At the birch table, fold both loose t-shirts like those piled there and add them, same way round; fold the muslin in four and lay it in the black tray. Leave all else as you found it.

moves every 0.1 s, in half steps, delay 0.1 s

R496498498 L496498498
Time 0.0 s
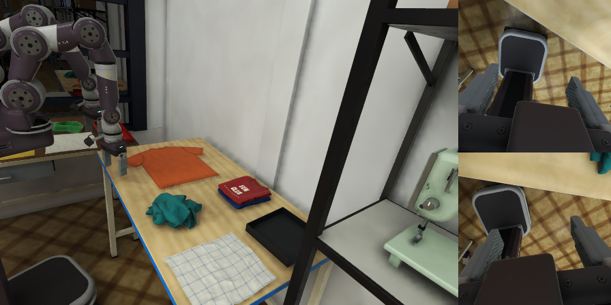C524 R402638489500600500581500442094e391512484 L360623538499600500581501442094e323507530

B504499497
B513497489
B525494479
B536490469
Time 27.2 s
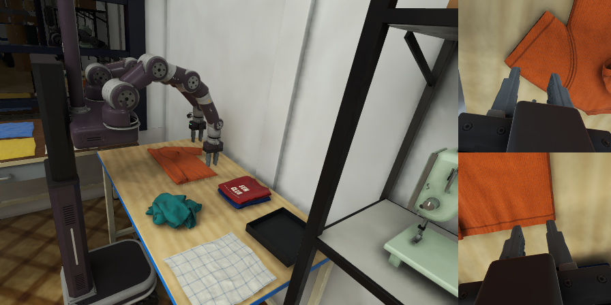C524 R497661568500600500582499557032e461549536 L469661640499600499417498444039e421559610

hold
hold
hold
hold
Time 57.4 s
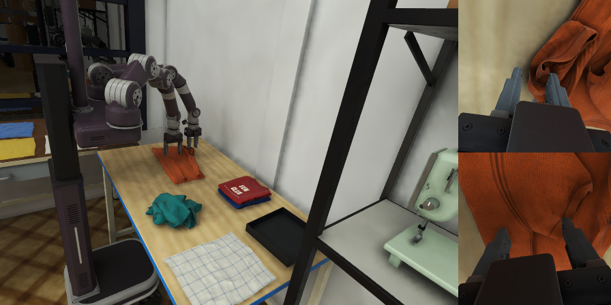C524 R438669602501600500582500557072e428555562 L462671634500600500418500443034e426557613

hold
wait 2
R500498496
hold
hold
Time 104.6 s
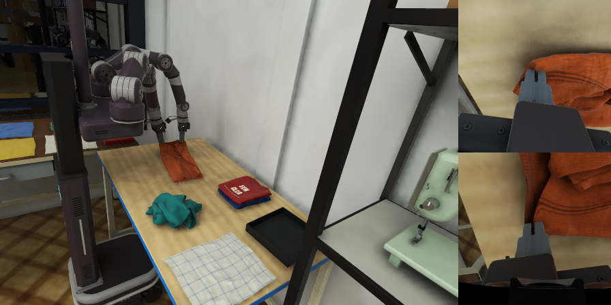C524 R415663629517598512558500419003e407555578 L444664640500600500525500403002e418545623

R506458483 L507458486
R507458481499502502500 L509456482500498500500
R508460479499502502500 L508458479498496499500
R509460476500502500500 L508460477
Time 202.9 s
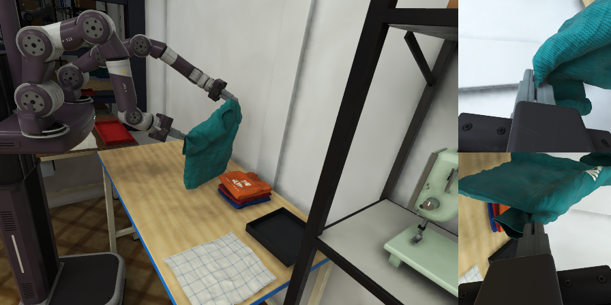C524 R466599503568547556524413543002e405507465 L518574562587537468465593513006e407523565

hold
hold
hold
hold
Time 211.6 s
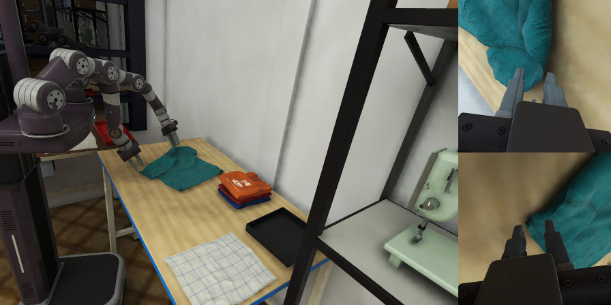C524 R405667553538590521568457559028e380549526 L437668633550579464436562545028e382573613

R496436485 L466442511
R506436478 L460436505
R516442470 L457430497
R521452466 L456432490
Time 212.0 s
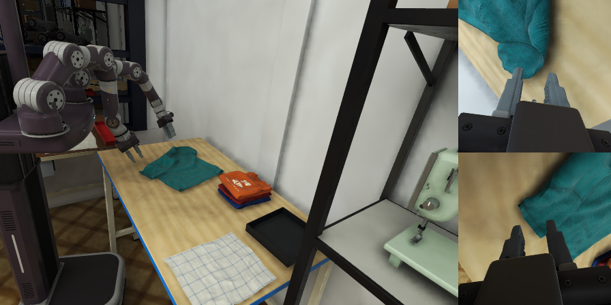C524 R405653550538590522568457559032e379536522 L430655636551579465436562545032e378560616

R514472476 L471456491
R505490489500500500503 L489484495
hold
hold
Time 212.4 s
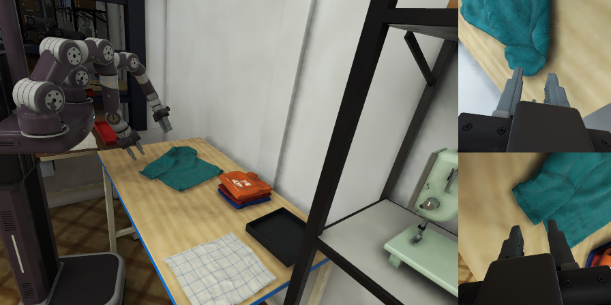C524 R408648546538590522568457559035e381529518 L425648635551579464436562545032e375549616

hold
hold
hold
hold
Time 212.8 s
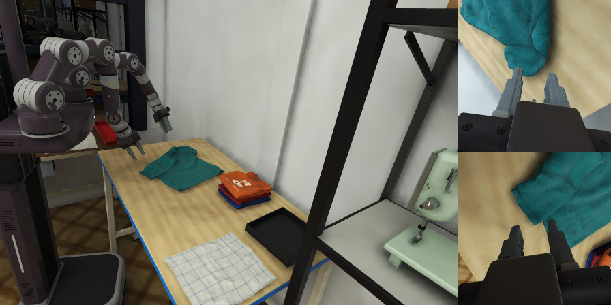C524 R408648546538590522568457559035e381529518 L425648635550579464436562545032e375549616

R501498498 L504498495
R504498497500502500500 L512496494500498500500
R505500494499502502500 L522494491500494500500
R509500491501502503500 L533492487500490500500
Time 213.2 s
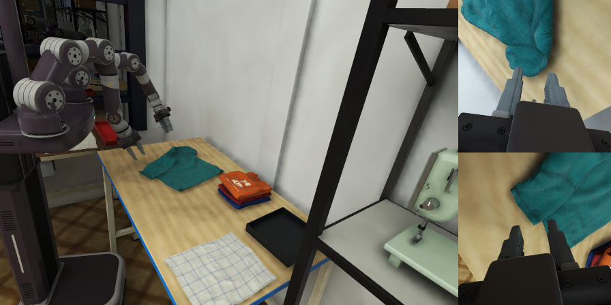C524 R409648546538590521569457559035e382529518 L427648634551579465435562544032e375549616

R514498489501502503500 L544490481498486499500
R518498486500504504500 L554488479499484497500
R520500485499504506500 L560486476497482496500
R523500484500504504500 L565484471496478498500
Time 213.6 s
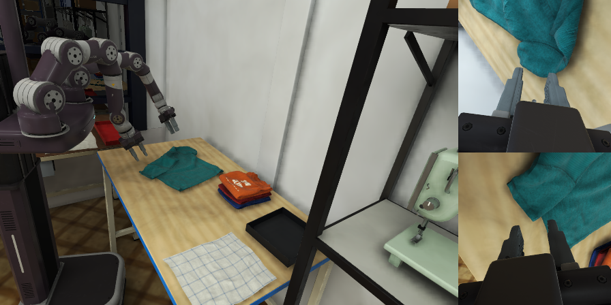C524 R412649543535591520571459557035e385529517 L438646630555578470431563536032e380547612

R522498482500506504500 L565486467496478500500
R522498482499506506500 L561486465494478499500
R520498481499504506500 L557486463494478499500
R521498479500504504500 L554486461494478499500
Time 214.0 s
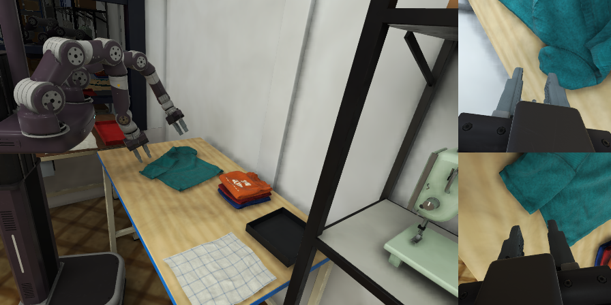C524 R418649540532593519575463555035e391528514 L452644623559577476426564521032e388545606

R521498479500504504500 L550486460494478499500
R522498477500504504500 L548488459493478501500
R522498477500506504500 L545490457493480501500
R522498477500506504500 L541490455493480501500
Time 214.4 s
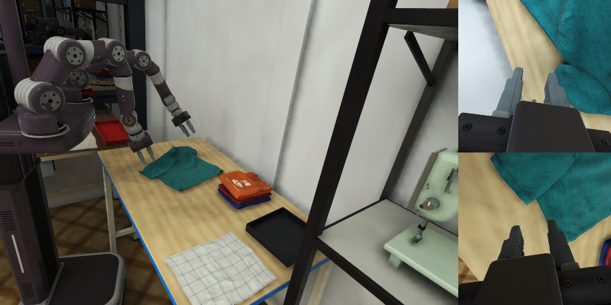C524 R423649536529594518578466552035e396527510 L463642615562576482423564505032e395542598

R520498476499504506500 L536490453490478502500
R518498475497504505500 L534490452490478502500
R519496474498504504500 L530492450492478503500
R519496474500506504500 L525494448491478505500
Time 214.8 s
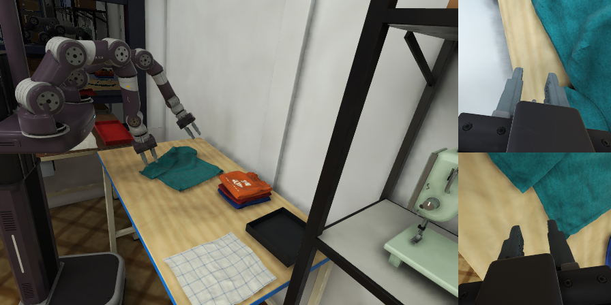C524 R428648531525595516581470550035e400527507 L472640605563577488422562487032e400540590

R517498473500506504500 L522494449489478504500
R518498471498504504500 L519496447489478504500
R516498470498504504500 L515496445490478506500
R515498469499506506500 L511498443490478506500
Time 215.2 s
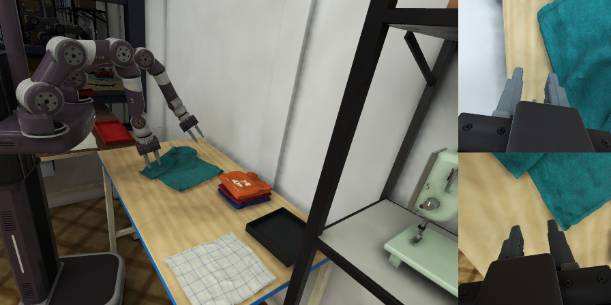C524 R432648525523596514584473547035e405526502 L477640594562578493424557469032e404538581

R517498468499506506500 L507498444490478506500
R516496470498504504500 L503498446490480506500
R509496482 L498500466494488504500
hold
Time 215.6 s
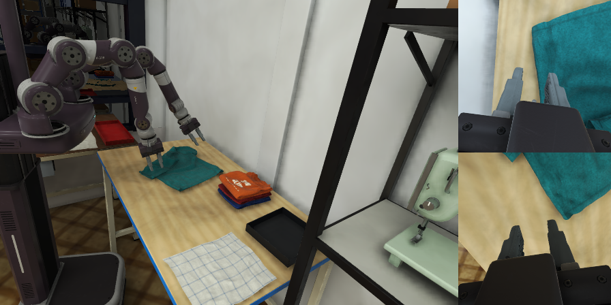C524 R436648519520597513587477544035e409525498 L478640582558581497427551454032e407535572

hold
hold
hold
hold
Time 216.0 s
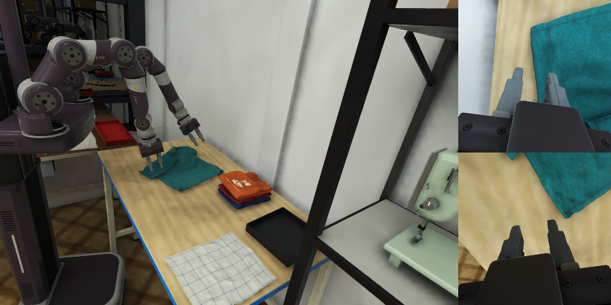C524 R436648519520597513587477544035e409525498 L478640582558581497427550453032e407535571

R506498483499502502500 L498498472496492503500
R514498471498504504500 L496500447490482506500
R515498465499506506500 L492502438489478508500
R513498464499506506500 L487502439490478511500
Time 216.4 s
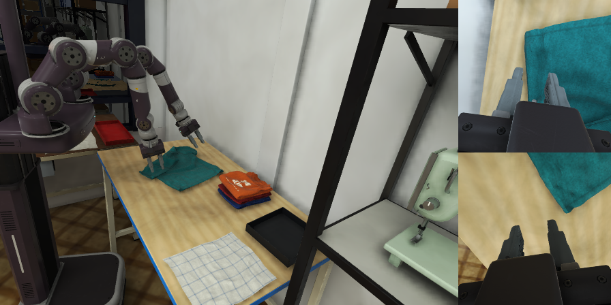C524 R438648515518598511588479542035e411525496 L478640575556583498430546445032e408534567

R512496466498504504500 L484502439490478511500
R512496466498504504500 L480502440489478510500
R510496465498506504500 L476504438490480511500
R511496463498506504500 L473506436490480511500
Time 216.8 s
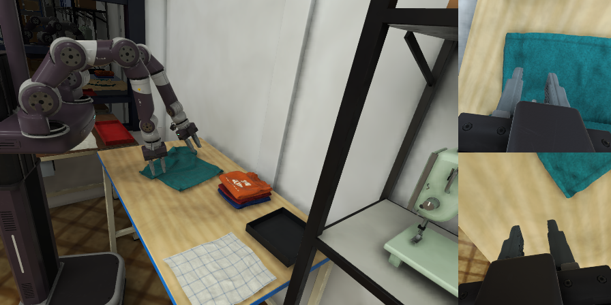C524 R441647508514598510590483539035e414524491 L474641562549587501438535430032e408532558

R509498462497506505500 L468506436490478513500
R509498462497504505500 L465504439491478514500
R507498461496504505500 L461506437491480514500
R507496461496506503500 L457506437491480514500
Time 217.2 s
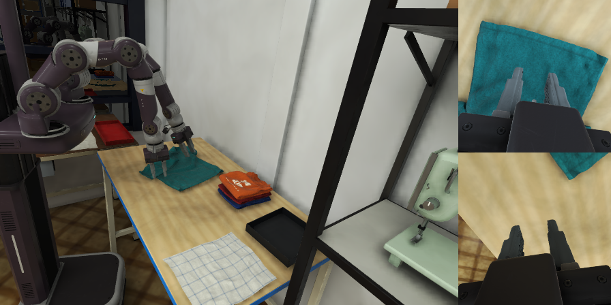C524 R444646500511599508592487536035e419523486 L468642548540592502448525418032e407531548

R505496461498506504500 L454506438491480514500e491494463
R505496461498506504500 L450504438491480514500e487496463
R501496461496506505500 L445504438492480516500
R501496461496504505500 L442504439492480516500
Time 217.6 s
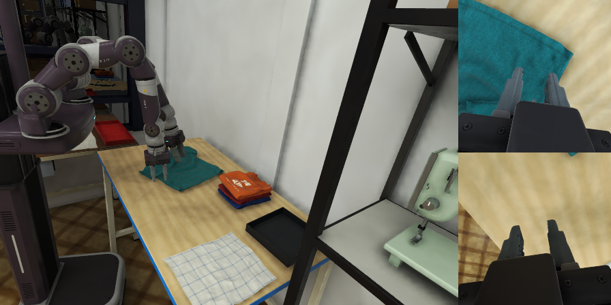C524 R446646491508600506594491532035e423522481 L458643535530595502460515410032e404530540

R504498460497504505500 L442504441492480516500
R504496460498506504500 L439502442494480517500
R500496458496506505500 L437500441494480517500
R497496459496506505500 L436500443494480517500
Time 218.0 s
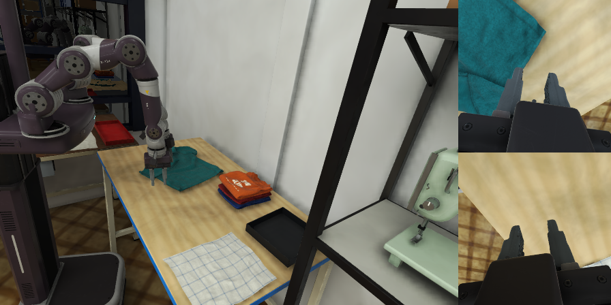C524 R447645482504600503596495528035e426521476 L445644522517599502474507404032e401527531

R498496462496504503500 L437500450496482518500
R500494467496504503500 L442498455497484516500
R499494473498504504500 L451498463496488514500
R499496479498502504500 L461498475495490511500
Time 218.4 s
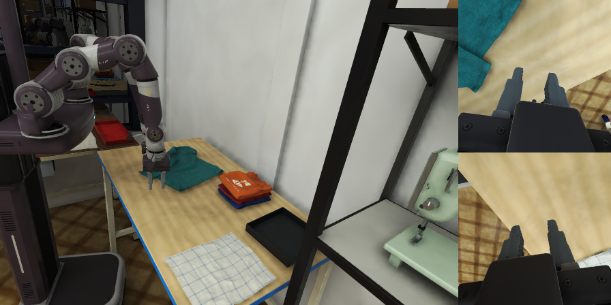C524 R447644474501600501597499525035e427520470 L432644511505600501487502401032e398526524

R497498488497502501500 L475498484497494507500
R498498495 L483498490500498504500
R499498497
R498498499
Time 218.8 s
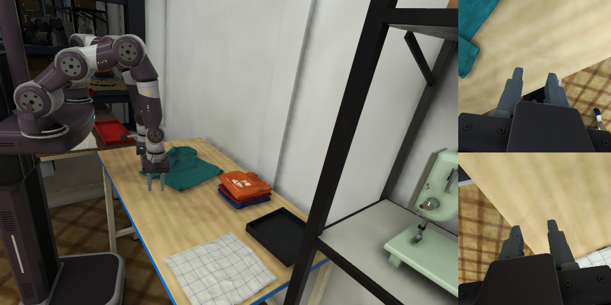C524 R447644471500600500597500524035e428520468 L427644507500600501490501400032e397525521

hold
hold
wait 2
R498496504 L497500505
R497496505
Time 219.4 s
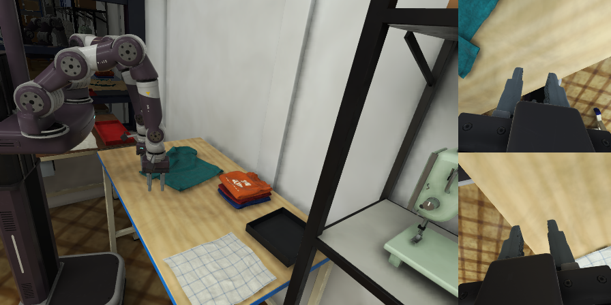C524 R447644471500600500597500524035e428520468 L427644508500600500490500400032e397525521

hold
hold
L497498501
hold
B500499505
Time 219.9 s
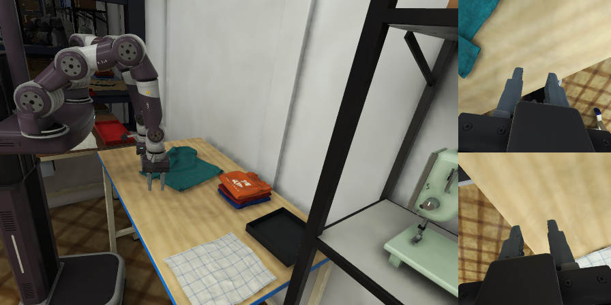C524 R447644472500600500597500524035e428520468 L427644508500600500490500400032e397525521

B501496516
B503491530
B504488542
R501500498 B504485552
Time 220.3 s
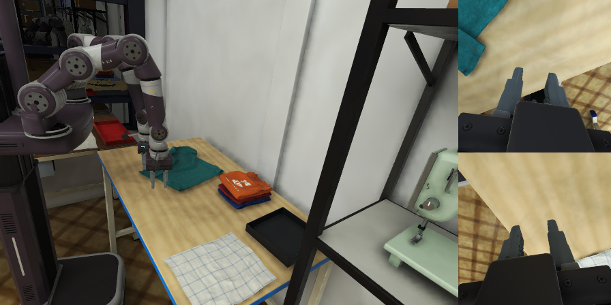C524 R450644477501600500595500530035e430520471 L427644512500600500497500400032e397525523

B505483561
B506481568
B506481572
B506480574
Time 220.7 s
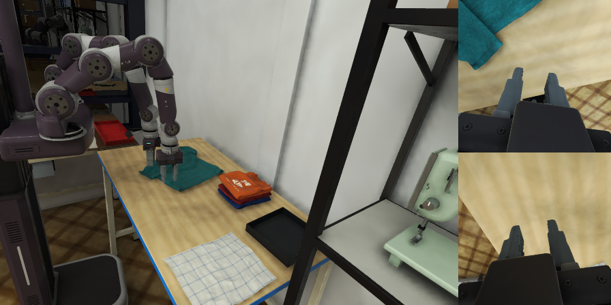C524 R456644492500600500588500548035e438520482 L427644522500600500516500401032e395525527

B507480573
B507481569
B506483563
B504485555
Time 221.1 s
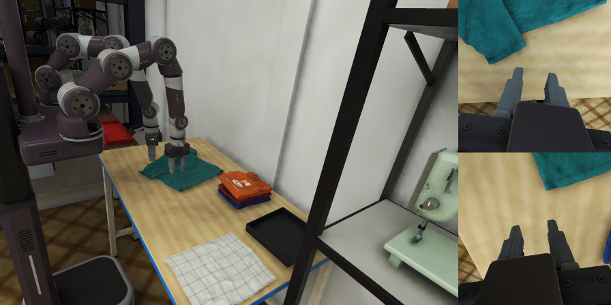C524 R460644511500600500575500566035e444520497 L425644534500600500537500407032e393525532

R496498500500500500500 B503487545
B503491533
B502495520
B500498508
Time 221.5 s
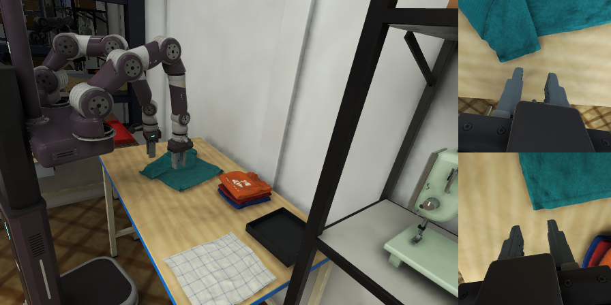C524 R460644522500600500566500575035e446520508 L422644541500600500549500413032e390525535

hold
R496496498
hold
hold
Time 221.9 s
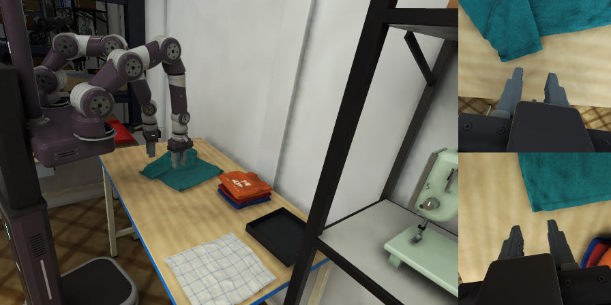C524 R460644523500600500566500575035e446520509 L422644541500600500549500413032e390525535

hold
hold
hold
L498500499500498500500
L498512499500492500500
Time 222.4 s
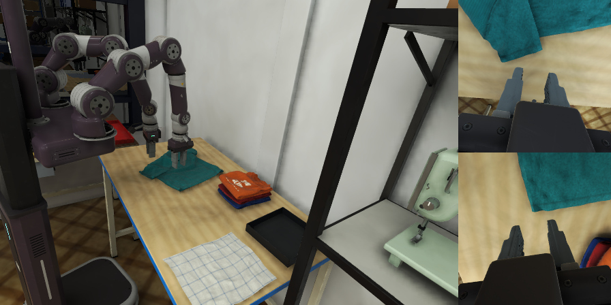C524 R460644523500600500566500575035e446520509 L422644541500600500549500413032e390525535

L501528498500484500500
L504542497500476500500
L504552497499472497500
L503558499499470497500
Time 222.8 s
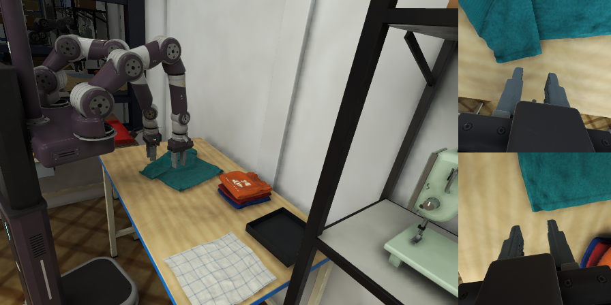C524 R460644523500600500566500575035e446520509 L423650541499600500559501419032e393530535

L500562500500470500500
L498566499500478500500
L498566499499488497500
L498558499499494497500
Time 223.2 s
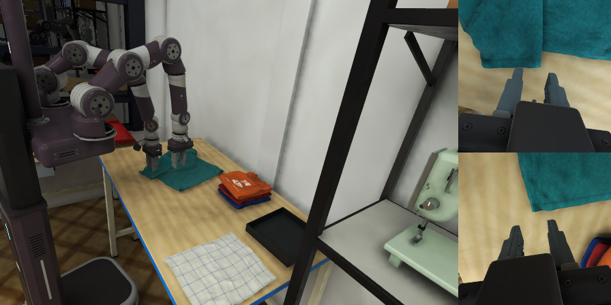C524 R460644523500600500566500575035e446520509 L424665541499600500575501433032e397543536

L498548499
L498526499
hold
hold
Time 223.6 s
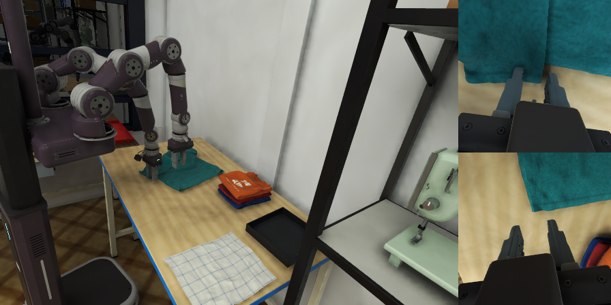C524 R460644523500600500566500575035e446520509 L424675540500600500576500435032e399552536

hold
hold
L497502501
L497506501
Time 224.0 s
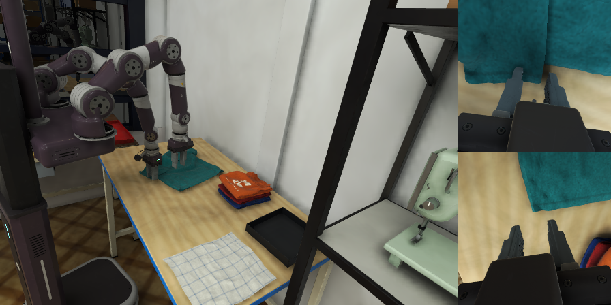C524 R460644523500600500566500575035e446520509 L424675540500600500576500435032e399552536

L498506499
L498504499
hold
hold
hold
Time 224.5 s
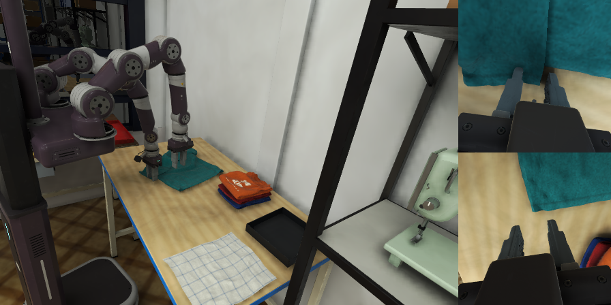C524 R460644523500600500566500575035e446520509 L424676541500600500576500435032e399554536

L498500499500500500494
L496500500
L494500504500500500493
L491500505
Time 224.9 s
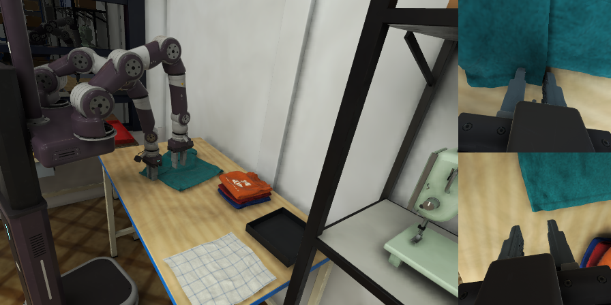C524 R460644523500600500566500575035e446520509 L423676541500600500576500435021e399554536

L492500503501500498493
L492500503
L492500503500500500496
L494500504
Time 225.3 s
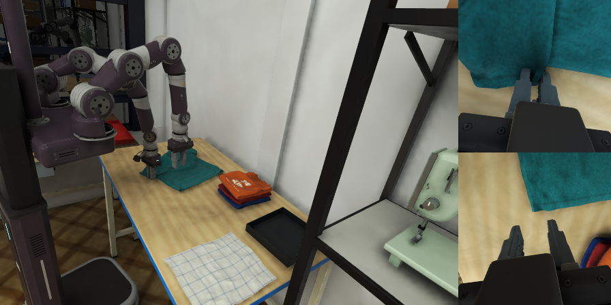C524 R460644523500600500566500575035e446520509 L422676542500600500576500435010e398553537

L494500504500500500497
L492500503
L492500503
hold
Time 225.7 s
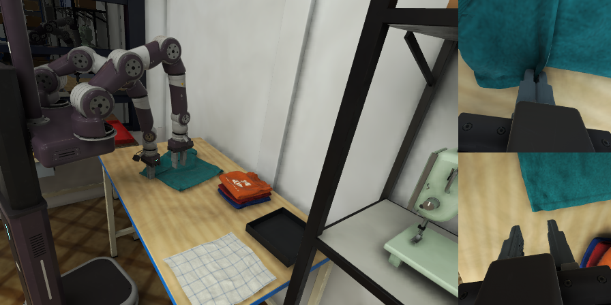C524 R460644523500600500566500575035e446520509 L421676542500600500576500435005e398553538

hold
L497500501500500500495
hold
hold
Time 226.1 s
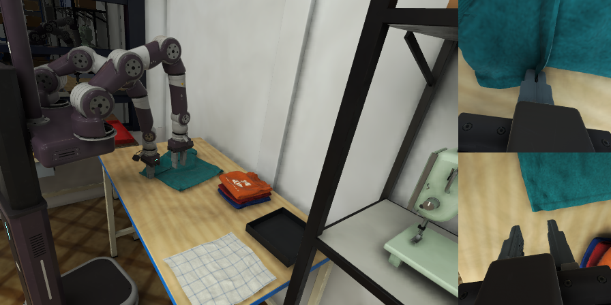C524 R460644523500600500566500575035e446520509 L421676543500600500576500436003e398553538

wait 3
L496490500500496500500
L493476501500492500500
L490464502500486500500
L485456504500482500500
